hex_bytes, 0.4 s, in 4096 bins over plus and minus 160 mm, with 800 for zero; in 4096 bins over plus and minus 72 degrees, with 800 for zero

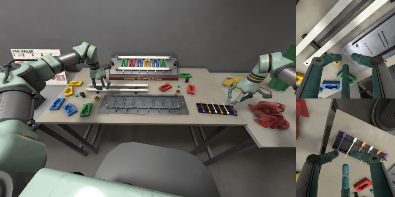R 527 446 407, 0 100 0, -99 0 16, 38, tips 0 -29 147, 23 13 146, -23 13 146. L -309 445 526, 0 100 0, 99 0 -16, 26, tips 0 25 145, 17 -10 144, -17 -10 144. Base. Camera 540, 0 73 68, 100 0 0

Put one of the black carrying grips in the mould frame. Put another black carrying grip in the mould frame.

8048047F0800800800B388008008008008008008008008007FD80B7ED800800800B5C800800800800800800800800800800800800
